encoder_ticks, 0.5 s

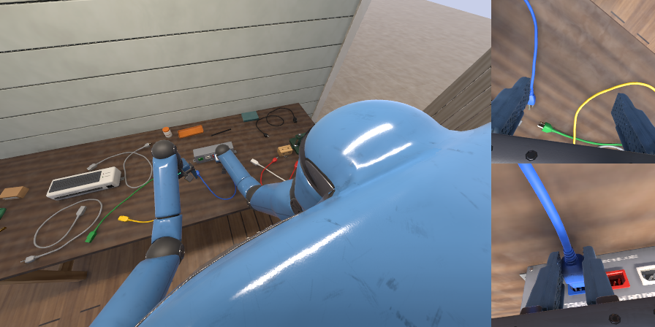R joints 9 19 67 -8 -62 18, 629 -330 45, 38 -18 -91, 42 91 -1, 25. L joints -32 32 83 0 -115 32, 528 -64 228, 0 0 -100, 0 100 0, 94. Torso joints 792. Camera 84 -46 887, 43 -37 -83, -65 -76 0
2152,2268,2806,1961,1344,2248,25,1684,2415,2992,2048,737,2412,94,792

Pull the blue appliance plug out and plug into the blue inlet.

2153,2273,2800,1962,1346,2246,0,1684,2414,2993,2048,737,2412,94,792
